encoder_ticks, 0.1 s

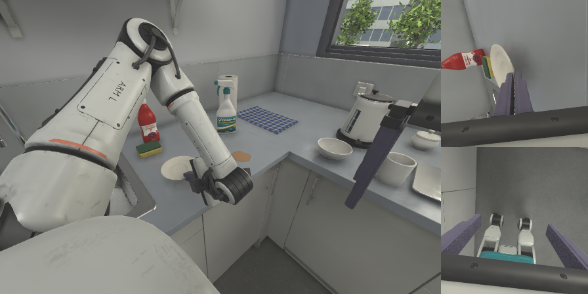R joints 127 11 -91 87 -54 97 -102, 373 7 271, 0 0 -100, 0 -100 0, 128. L joints -54 140 21 131 -110 97 -101, 334 473 57, 5 85 -52, -3 -52 -85, 3. Torso joints 351. Camera 128 67 460, 54 64 -55, 76 -65 0
3493,2171,1010,3039,1435,3154,891,128,1437,3644,2282,3535,796,3150,899,3,351

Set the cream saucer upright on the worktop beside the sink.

3492,2172,1010,3041,1435,3153,891,128,1360,3642,2315,3514,767,3162,926,0,352
